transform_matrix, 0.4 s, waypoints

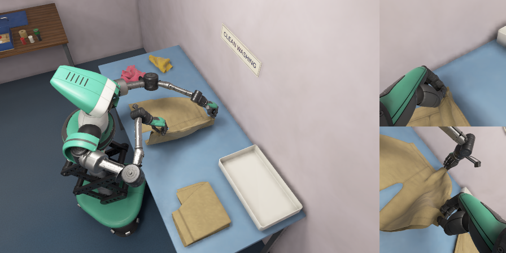R 402 34 1004, 9 -14 -99, 83 55 -1, 0, tips 19 46 121, 22 62 126, 4 58 125, -12 53 122, -27 55 110. L 709 260 911, 8 -15 -99, -83 -56 2, 0, tips 14 -51 119, 17 -57 125, 3 -55 124, -12 -52 122, -28 -53 109. Base. Camera 626 -988 2320, -3 63 -77, 100 8 2
right matrix: -0.545 0.834 0.086 0.402 0.822 0.552 -0.140 0.034 -0.164 -0.006 -0.986 1.004; gripper: 0.000; thumb: 0.019 0.046 0.121; index: 0.022 0.062 0.126; middle: 0.004 0.058 0.125; ring: -0.012 0.053 0.122; little: -0.027 0.055 0.110
left matrix: 0.553 -0.830 0.080 0.709 -0.817 -0.558 -0.147 0.260 0.166 0.016 -0.986 0.911; gripper: 0.000; thumb: 0.014 -0.051 0.119; index: 0.017 -0.057 0.125; middle: 0.003 -0.055 0.124; ring: -0.012 -0.052 0.122; little: -0.028 -0.053 0.109
base: 0.000 0.000 0.000

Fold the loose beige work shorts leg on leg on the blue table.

right matrix: -0.545 0.834 0.086 0.401 0.820 0.552 -0.149 0.036 -0.172 -0.011 -0.985 1.004; thumb: 0.020 0.070 0.108; index: 0.020 0.040 0.118; middle: 0.004 0.049 0.121
left matrix: 0.551 -0.830 0.088 0.708 -0.817 -0.558 -0.147 0.261 0.171 0.009 -0.985 0.911; thumb: 0.019 -0.070 0.109; index: 0.019 -0.038 0.117; middle: 0.004 -0.048 0.121
base: -0.020 0.029 -0.021
